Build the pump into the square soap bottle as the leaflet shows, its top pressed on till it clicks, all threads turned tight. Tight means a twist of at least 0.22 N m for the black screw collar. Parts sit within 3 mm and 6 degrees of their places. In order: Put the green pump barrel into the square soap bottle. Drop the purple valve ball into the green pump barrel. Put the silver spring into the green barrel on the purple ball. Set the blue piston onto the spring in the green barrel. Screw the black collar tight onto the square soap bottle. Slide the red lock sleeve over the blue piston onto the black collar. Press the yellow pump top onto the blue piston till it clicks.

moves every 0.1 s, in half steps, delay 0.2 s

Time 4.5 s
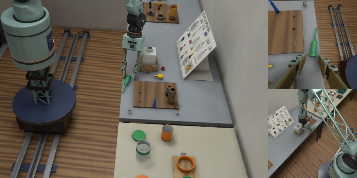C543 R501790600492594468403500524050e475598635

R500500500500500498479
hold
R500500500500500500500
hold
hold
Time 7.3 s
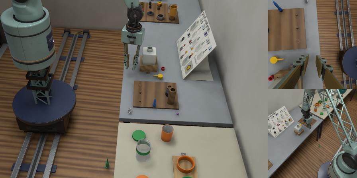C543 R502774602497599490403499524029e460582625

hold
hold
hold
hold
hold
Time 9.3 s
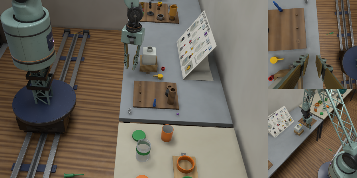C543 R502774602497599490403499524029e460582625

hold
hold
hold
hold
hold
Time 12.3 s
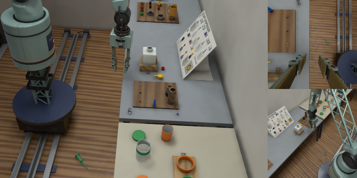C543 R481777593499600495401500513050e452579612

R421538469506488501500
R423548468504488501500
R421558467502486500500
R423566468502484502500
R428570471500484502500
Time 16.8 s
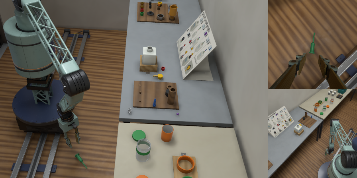C543 R404944579510599488423500436050e430760539

R500542500e500542500
R500540500e500542500
R500540500e500542500
R500536500e502538500
R500526500e502528498
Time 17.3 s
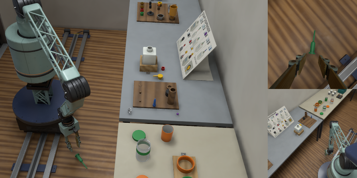C543 R404955579510599488423500436050e430771539

R500512500
hold
hold
hold
hold
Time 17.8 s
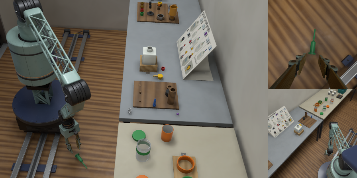C543 R404959579510599488423500436050e430775538

R502520500
R506542499
R506552499
R504548499
R502542498
R502536498
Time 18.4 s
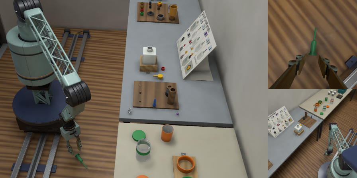C543 R405966579510599488423500436050e430780541

R502528500
R500522500
hold
hold
R500500500500500500479
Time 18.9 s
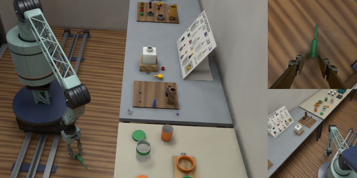C543 R405976579510599488423500436050e428788544

hold
hold
hold
hold
hold
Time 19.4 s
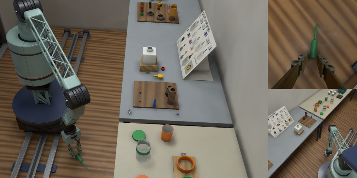C543 R405976578510599488423500436035e428788544

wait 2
R500496500
R500486500e500488500
R500474500e500474500
R500462498e500462500
R500452500e502454498
R500448500e503450496
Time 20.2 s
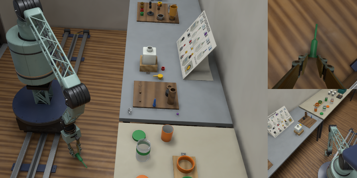C543 R405972579510599488423500436035e428783543

R500456500e502456498
R500462500e500460500
R500462500e500462502
R500460500e500460500
R500460500e500462500
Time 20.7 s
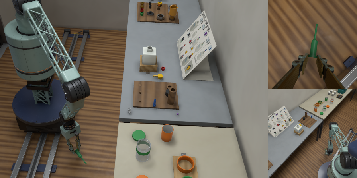C543 R405959578510599488423500436035e429771543

R500462500e500462500
R500462500e500462500
R500462500e500462500
R500464500e500464502
R500466500e500464502
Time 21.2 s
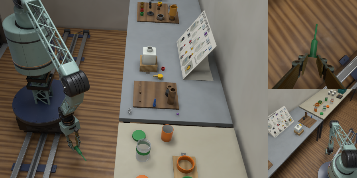C543 R405948578510599488423500436035e429760543

R500472500e497472504
R500484500e497484504
hold
hold
hold
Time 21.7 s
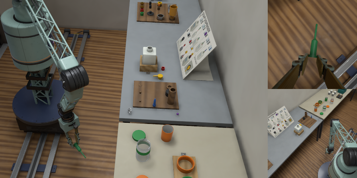C543 R405941579510599488423500436035e428754544

hold
R502494500
R502474498
R505448497500502500500
R507420497500504500500
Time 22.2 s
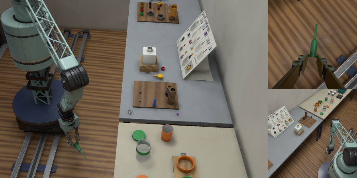C543 R405940579510599488423500436035e429752543

R509402498500504500500
R511394498502504500500
R513392498504504503500
R513392498505504503500
R515394499507504506500
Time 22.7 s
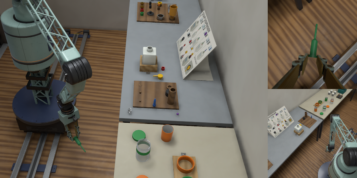C543 R407916578510599487421500439035e436729539

R516394499509502506500
R518392502511502508500
R518394502513502509500
R518394502513502509500
R520394502513502509500
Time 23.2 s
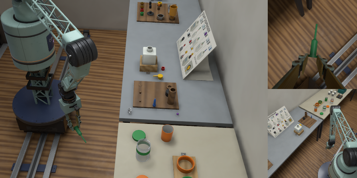C543 R412886578505600493419500441035e444696538

R521394506513502509500
R523394507512500511500
R525394505512500511500
R527394508514500511500
R527394508514500511500
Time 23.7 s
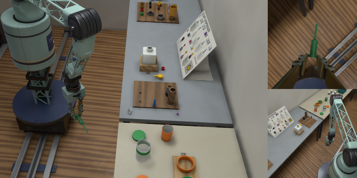C543 R418857579498600502419499442035e449660545

R529394508514500513500
R531396510514500513500
R529402510512500513500
R529408508512498513500
R531406510512498513500
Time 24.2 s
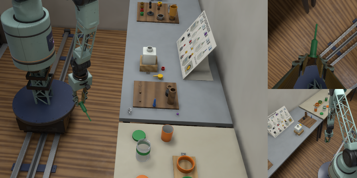C543 R425828582487598512419497442035e449626559

R533402511511498515500
R536398513511498515500
R538398514513500515500
R542400515513506515500
R543402517516512513500
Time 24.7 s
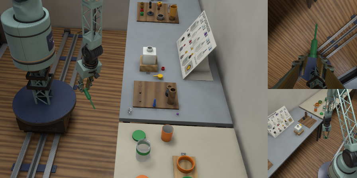C543 R434802585476595520421493440035e448602575

R545402519518518514500
R547402518518524512500
R551406521521528508500
R551406523523532507500
R553410521526534503500
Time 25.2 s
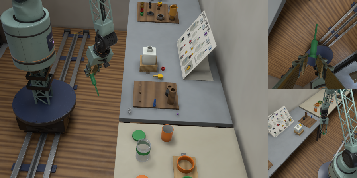C543 R446775590469589535413489451035e442587584

R553414521526534501500
R555420521527532499500
R556422524529532500500
R558424524529534498500
R562424525529534496500
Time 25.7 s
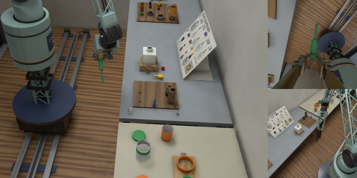C543 R460751596480579558403494476035e434580584

R568426528530532494500
R571428531530530494500
R577432532530530494500
R583434533530528492500
R587440534530526492500
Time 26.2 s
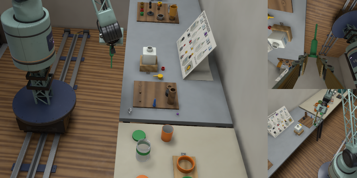C543 R478731604500564577400498502035e431578583

R590448537530522492500
R594458540528518493500
R598468540528514493500
R602480541526512493500
R602492541526508493500
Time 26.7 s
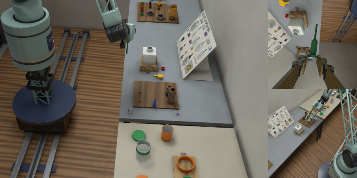C543 R502717615517545588402499519035e438583584

R596504540522504492500
R587514536520502494500
R566516528515502495500
R543514517509502496500
R519506508
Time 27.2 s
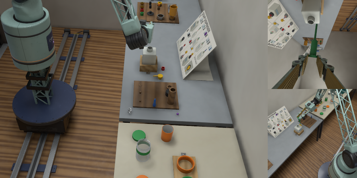C543 R527717625518528594402499519035e455600586

hold
R502500500
hold
hold
hold
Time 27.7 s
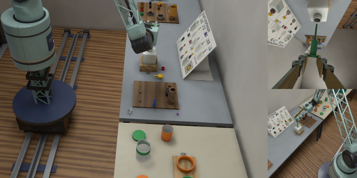C543 R531719627520525595402500521035e456602586

R500524500
R498548500
R500566500
R498570500
R500566500
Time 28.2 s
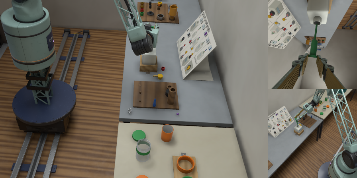C543 R531726627520525595402500520035e460609584

R500556500
R500540500
R500526500
R498520500
R500520500
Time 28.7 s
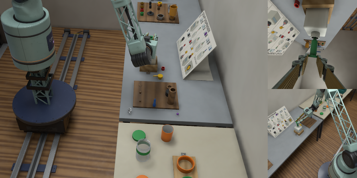C543 R531740627520524595402500520035e464619581

R500528500
R500536500
R500542500
R500542500
R500534500
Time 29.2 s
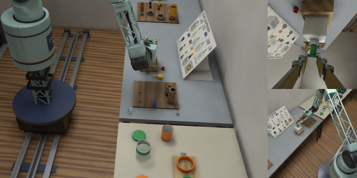C543 R531748627520525595402500520035e466626579

R500524500
R500512500
hold
hold
hold
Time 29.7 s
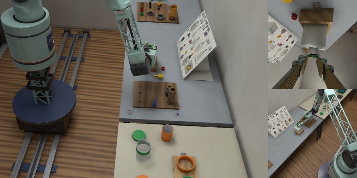C543 R531755627520525595402500521035e468630578

R500500500500500500514
hold
hold
hold
hold
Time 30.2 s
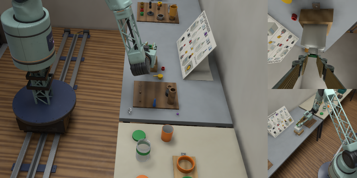C543 R531755627520525595402500521039e468630578

hold
hold
hold
R500480500500500500478
R501460496
R510454473490498500500
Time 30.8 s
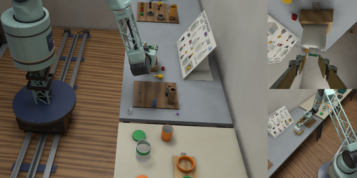C543 R531755627520525595402500521049e467629579

R519460445480498500500
R529464420474498499500
R535470407467496499500
R539480400465496499500
R537484399465496499500
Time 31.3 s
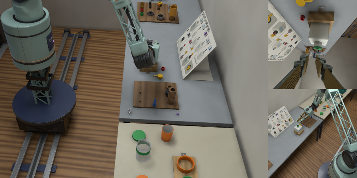C543 R535744613519539590402503519027e461616579

R537490397467498499500
R539496398467498499500
R539502398465496499500
R539506398465496499500
R539510398465496499500
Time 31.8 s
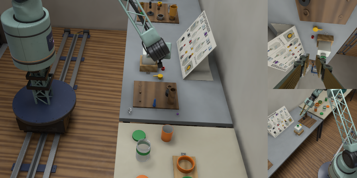C543 R546740585514564575401508512027e459615578

R539518398465496499500
R539526400465496501500
R537530399463496501500
R536538403464494499500
R537548408465494501500
